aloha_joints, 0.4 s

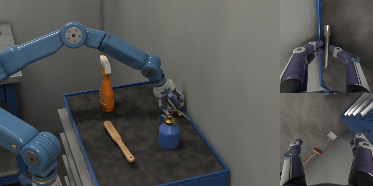R joints 135 0 60 0 -74 -90, 660 -226 1115, 0 0 -100, 0 100 0, 126, tips 0 -75 146, 12 74 147, -12 74 147. L joints 124 39 58 -40 -36 33, 662 627 983, 33 33 -88, -63 -62 -47, 15, tips 0 16 145, 12 -16 147, -12 -16 147. Torso joints 746. Camera 1246 -903 2034, -38 77 -52, 90 44 1
[2.166, 0.681, 1.005, -0.700, -0.636, 0.580, 0.12, 0.000, 0.016, 0.145, 0.012, -0.016, 0.147, -0.012, -0.016, 0.147, 2.352, 0.000, 1.039, 0.000, -1.295, -1.571, 1.00, 0.000, -0.075, 0.146, 0.012, 0.074, 0.147, -0.012, 0.074, 0.147, 0.746]

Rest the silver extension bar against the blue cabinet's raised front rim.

[2.139, 0.678, 0.983, -0.674, -0.630, 0.563, 0.12, 0.000, 0.017, 0.146, 0.012, -0.014, 0.147, -0.012, -0.014, 0.147, 2.343, -0.003, 1.026, 0.001, -1.302, -1.569, 1.00, 0.000, -0.075, 0.146, 0.012, 0.074, 0.147, -0.012, 0.074, 0.147, 0.746]
